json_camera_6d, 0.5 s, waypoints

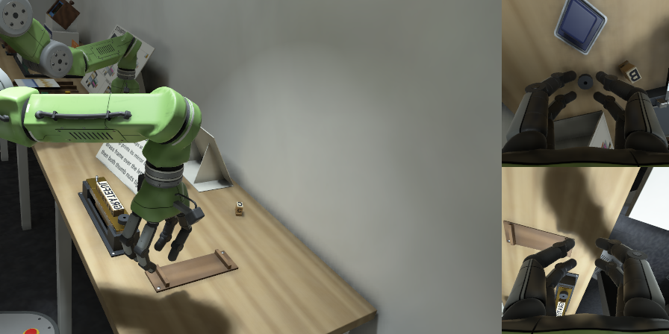R -165 152 733, -18 89 43, -61 24 -75, 30, tips 18 -23 147, 18 23 147, -18 23 146, -18 -23 147. L -450 -171 1491, -18 89 42, -95 -5 -32, 28, tips 19 23 147, 18 -21 147, -18 -22 147, -18 22 147. Base. Camera 600, 18 -89 -43
{"right": {"position": [-0.165, 0.152, 0.733], "rotation": [0.771, 0.396, -0.499, -0.612, 0.241, -0.754], "gripper": 0.030, "thumb": [0.018, -0.023, 0.147], "index": [0.018, 0.023, 0.147], "middle": [-0.018, 0.023, 0.146], "ring": [-0.018, -0.023, 0.147]}, "left": {"position": [-0.450, -0.171, 1.491], "rotation": [0.263, 0.457, -0.850, -0.947, -0.046, -0.318], "gripper": 0.028, "thumb": [0.019, 0.023, 0.147], "index": [0.018, -0.021, 0.147], "middle": [-0.018, -0.022, 0.147], "ring": [-0.018, 0.022, 0.147]}, "base": [0.000, 0.000, 0.000]}

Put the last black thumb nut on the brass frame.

{"right": {"position": [-0.166, 0.152, 0.733], "rotation": [0.770, 0.397, -0.498, -0.612, 0.241, -0.754], "gripper": 0.030, "thumb": [0.018, -0.023, 0.147], "index": [0.018, 0.023, 0.147], "middle": [-0.018, 0.023, 0.146], "ring": [-0.018, -0.023, 0.147]}, "left": {"position": [-0.454, -0.155, 1.498], "rotation": [0.265, 0.460, -0.847, -0.947, -0.038, -0.318], "gripper": 0.022, "thumb": [0.019, 0.019, 0.146], "index": [0.018, -0.019, 0.147], "middle": [-0.018, -0.019, 0.147], "ring": [-0.018, 0.019, 0.147]}, "base": [0.000, 0.000, 0.000]}
